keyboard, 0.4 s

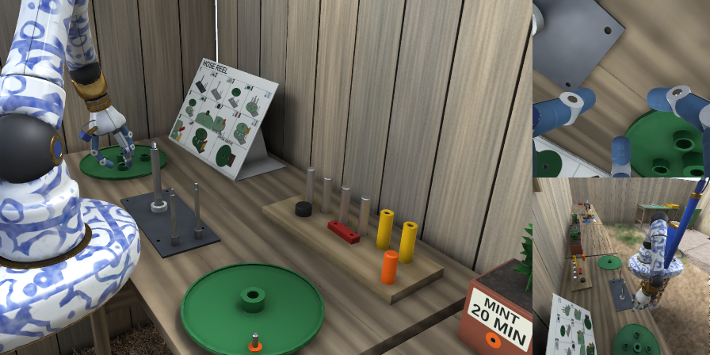R -369 514 1202, 24 97 8, -65 10 75, 50, tips 0 -33 147, 28 17 146, -29 16 147. Base. Camera 613, 1 42 91, 100 -2 0

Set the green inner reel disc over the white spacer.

> a27 f16 w88 k3 e4 j10 x1
